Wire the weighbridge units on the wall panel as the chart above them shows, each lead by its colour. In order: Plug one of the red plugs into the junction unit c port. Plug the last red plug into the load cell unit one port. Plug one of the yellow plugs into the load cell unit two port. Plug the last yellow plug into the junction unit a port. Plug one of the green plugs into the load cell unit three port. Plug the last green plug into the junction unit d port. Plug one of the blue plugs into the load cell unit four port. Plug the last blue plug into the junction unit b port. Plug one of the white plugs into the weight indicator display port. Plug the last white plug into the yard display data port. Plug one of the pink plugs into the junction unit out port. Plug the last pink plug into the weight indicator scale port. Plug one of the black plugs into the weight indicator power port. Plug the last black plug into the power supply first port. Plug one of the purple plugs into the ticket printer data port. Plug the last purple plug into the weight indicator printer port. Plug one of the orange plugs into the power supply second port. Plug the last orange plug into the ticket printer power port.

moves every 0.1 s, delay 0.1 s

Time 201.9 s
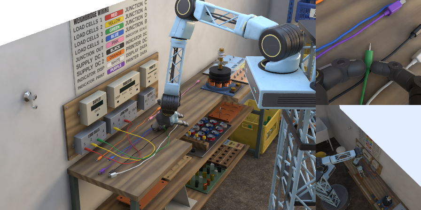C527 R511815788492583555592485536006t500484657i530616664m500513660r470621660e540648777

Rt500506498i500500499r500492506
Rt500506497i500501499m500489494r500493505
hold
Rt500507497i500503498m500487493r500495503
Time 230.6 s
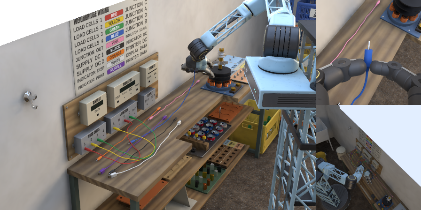C527 R556752844501571571600499499004t500485659i530594676m500512661r470599675e645637808

R516467505504491499500t500519486i500495502m500474482r500494503e507444482
R517467506503491499500t500516488i500492503m500478486r500492503e506444478
R517467506503491499500t500512491i500494502m500484491e507446476
R518467505503491499500i500499500r500498501e511451475
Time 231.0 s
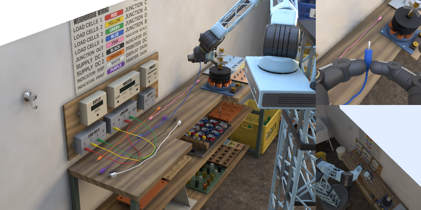C527 R562738846492567574599498513004t500485659i530589678m500512661r470591678e649614800

R517466505504491499500i500504499r500502499e511454474
R517467505504491499500e515459473
R517468505504491499500i500504498r500503498e518465473
R515472504503492499500e512466474
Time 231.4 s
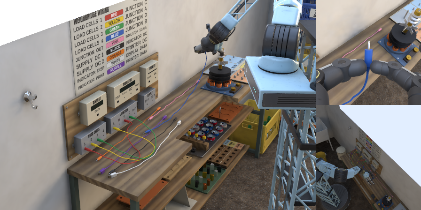C527 R569725848483563576597495525005t500485658i530592678m500513662r470591678e654595790

R512477504502493500500e502468476
R506488502501496500500e497479485
Rt500511493i500501500m500482489r500501500
R501500500
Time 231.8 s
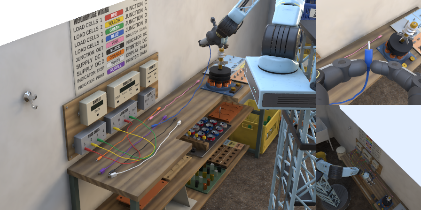C527 R573717849478561576594494533004t500485658i530593676m500513662r470593676e656583781

hold
hold
hold
hold
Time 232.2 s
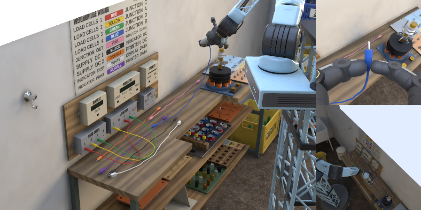C527 R573717849478561576594494533004t500485658i530594676m500513662r470594676e656583781

hold
hold
R492504492501499499500e484498504
R484510483501498497500m500482488e467497507
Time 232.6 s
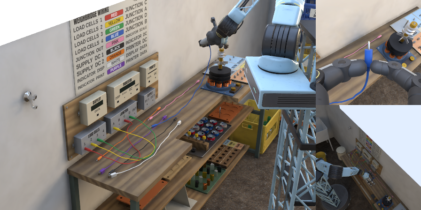C527 R573717849478561576594494532004t500485658i530594676m500513662r470594676e656583781

R473516472502497494500i500501500m500480486
R468519466503497493500t500510494m500482488
R466521462503497493500t500511493m500480486
R465522461503497492500
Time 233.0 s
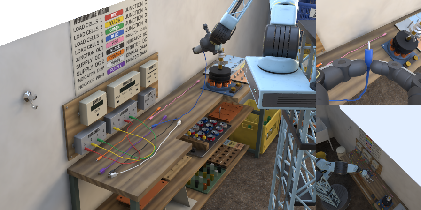C527 R562723838479560577592486536004t500485658i530595676m500513662r470594676e642584786

R464523460503497492500t500510494i500499500m500481487e448526521
R464523460503497492500t500511493m500480486
R465523461502497493500
R465522461503496492500t500510494m500481487
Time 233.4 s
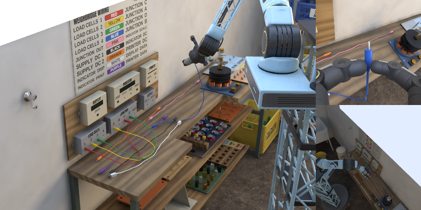C527 R548733822482559579588475539004t500485658i530594677m500513662r470594676e621594794

R465522461503496492500e441532508
R465522460503497492500t500511493m500480485e441534505
R465523461502497493500t500510494m500481487
R465523461503497493500
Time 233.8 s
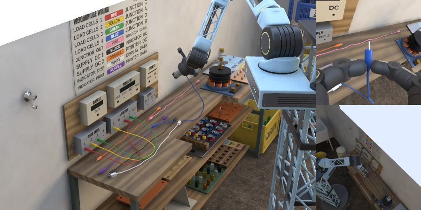C527 R534742806484557580583464542005t500485658i530594676m500513662r470594676e598607797

R465522461503496493500
R465522461503496492500e442534488
R465522461503496492500e445534486
R465523461502497493500
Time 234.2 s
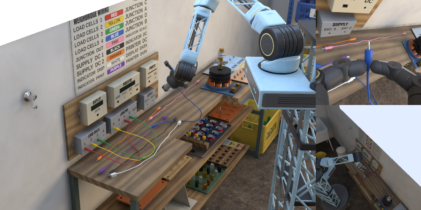C527 R520751790485555582576454545005t500485658i530594676m500513662r470594676e573620793

R464523461502497493500
R465523461503496493500
R465522461503496493500e452532472
R466522461503496493500e455532470
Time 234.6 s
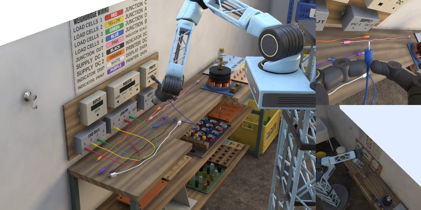C527 R506760775487553583569445546005t500485658i530594676m500513662r470594676e551633784

R466522461502496492500e458530468
R465522461503496492500e459530465
R465523461503496493500e463531465
R465523461502496493500t500511494m500479485
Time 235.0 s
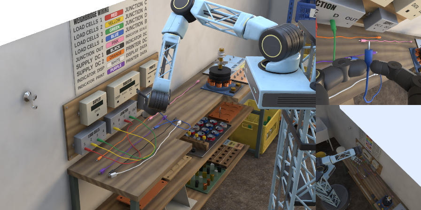C527 R492769759489551585560436547005t500485658i530594676m500513662r470594676e534646771

R466522461502496493500t500513492m500476482
R465521461503496493500t500511494i500499500m500479485
R466523461503496493500t500514492m500477483
R465523461502496493500t500512492m500480486r500499500e476529459
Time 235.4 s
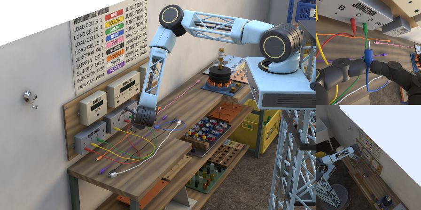C527 R478778743489549587551428547004t500484659i530593677m500512661r470594676e520657755

R465522462502496493500t500515490i500501500m500478484e479528459
R465522462502496493500t500518488m500478487r500501500e481528457
R466522465503496494500t500517489m500480488r500501500
R467519471502496495500t500519487m500476484
